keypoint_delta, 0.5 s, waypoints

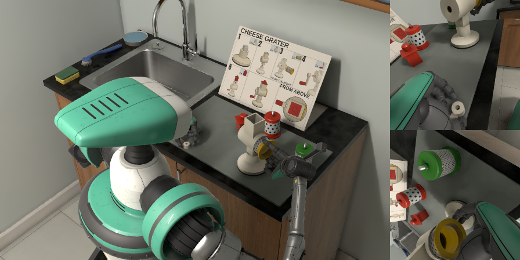R 197 1064 1177, -55 0 84, 25 96 16, 75, tips 15 2 124, 23 92 125, 6 92 125, -10 40 66, -22 39 59. L -79 1174 1355, 0 93 -37, -100 0 0, 20, tips 15 -22 124, 15 -72 125, 6 -43 75, -10 -40 66, -21 -39 60. Base. Camera 1201, -3 63 77, 100 4 0

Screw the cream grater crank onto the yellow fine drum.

R500501499503522502496476498t501527499i499487500m500487499r500500498l501500497 L500500500520501500480501500t502478495i502523495m500500497r500500497l500500497 B500500500
